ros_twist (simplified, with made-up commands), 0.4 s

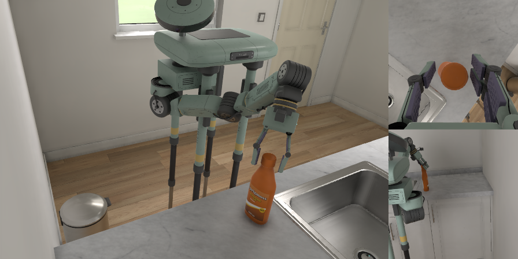R 222 674 212, 40 29 -87, 61 -80 2, 60. Camera 747 1144 679, -45 -75 -49, -87 48 7

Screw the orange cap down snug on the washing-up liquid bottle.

twist: {linear: {x: -0.005, y: -0.004, z: 0.032}, angular: {x: 0.07, y: -0.05, z: 0.04}}
gripper: {position: 0.072}
